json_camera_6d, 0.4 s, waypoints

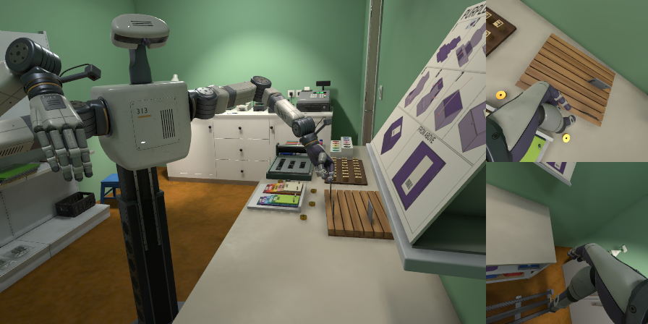R -322 6 626, 4 95 29, 64 20 -74, 96, tips 15 -12 123, 21 106 124, 4 106 125, -13 107 122, -28 104 102. L 308 59 1197, -9 79 -60, -76 -45 -48, 5, tips 15 -33 125, 16 -61 125, 7 -44 75, -10 -40 66, -21 -39 60. Base. Camera 559, -5 -95 -29
{"right": {"position": [-0.322, 0.006, 0.626], "rotation": [0.765, -0.222, 0.604, 0.642, 0.198, -0.740], "gripper": 0.096, "thumb": [0.015, -0.012, 0.123], "index": [0.021, 0.106, 0.124], "middle": [0.004, 0.106, 0.125], "ring": [-0.013, 0.107, 0.122], "little": [-0.028, 0.104, 0.102]}, "left": {"position": [0.308, 0.059, 1.197], "rotation": [0.647, -0.412, -0.642, -0.757, -0.447, -0.477], "gripper": 0.005, "thumb": [0.015, -0.033, 0.125], "index": [0.016, -0.061, 0.125], "middle": [0.007, -0.044, 0.075], "ring": [-0.010, -0.040, 0.066], "little": [-0.021, -0.039, 0.060]}, "base": [0.000, 0.000, 0.000]}

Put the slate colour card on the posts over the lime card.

{"right": {"position": [-0.322, 0.006, 0.626], "rotation": [0.765, -0.223, 0.604, 0.642, 0.198, -0.740], "gripper": 0.096, "thumb": [0.015, -0.012, 0.123], "index": [0.021, 0.106, 0.124], "middle": [0.004, 0.106, 0.125], "ring": [-0.013, 0.107, 0.122], "little": [-0.028, 0.104, 0.102]}, "left": {"position": [0.381, 0.077, 1.159], "rotation": [0.194, -0.410, -0.891, -0.978, -0.146, -0.146], "gripper": 0.005, "thumb": [0.015, -0.033, 0.125], "index": [0.016, -0.061, 0.126], "middle": [0.006, -0.044, 0.074], "ring": [-0.010, -0.040, 0.066], "little": [-0.021, -0.039, 0.060]}, "base": [0.000, 0.000, 0.000]}
